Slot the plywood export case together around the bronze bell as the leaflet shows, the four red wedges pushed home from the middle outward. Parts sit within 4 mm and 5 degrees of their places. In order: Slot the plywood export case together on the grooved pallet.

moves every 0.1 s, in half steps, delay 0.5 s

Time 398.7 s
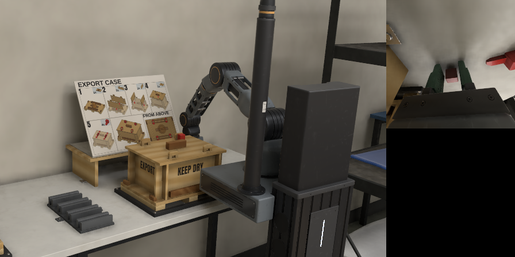C515 R510688783513598488567500574028e534579736

hold
R500484500
R502468498
R508442488
R516424475500502500500
R523410459500504500500
R527410446500506500500
R527412438498506500500
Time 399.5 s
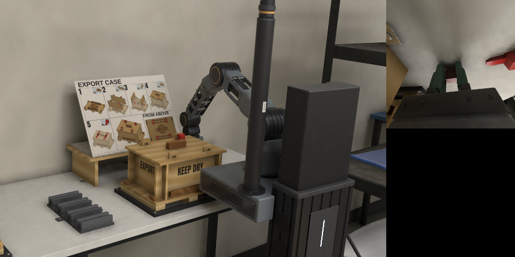C515 R510687783513598488567500574023e534579736

R524416430498506500500
R518420423498508500500
R511426417498508498500
R506432411498506498500
R501438406500506498500
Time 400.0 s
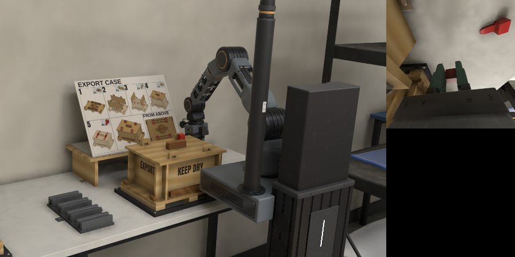C515 R514667776512599489569500573023e540561727

R496446401500506500500
R489454398498506500500
R483462395
R478468394498504500500
R476472393498506500500
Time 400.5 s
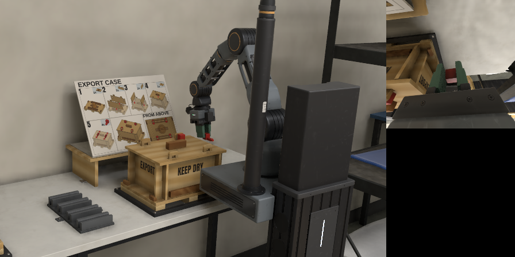C515 R518647755512599488573500568023e548543707

R474480395498506500500
R475504409498504500500
R480528426498504500500
R488540456
R494536481
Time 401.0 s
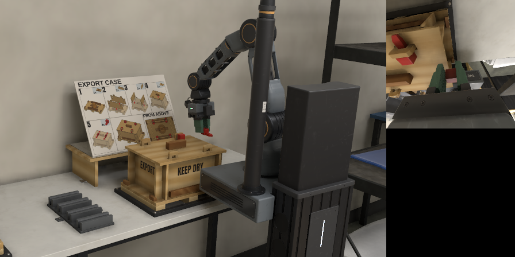C515 R515635729511599488576500565023e557534687

R497522496
hold
R500500500
hold
hold
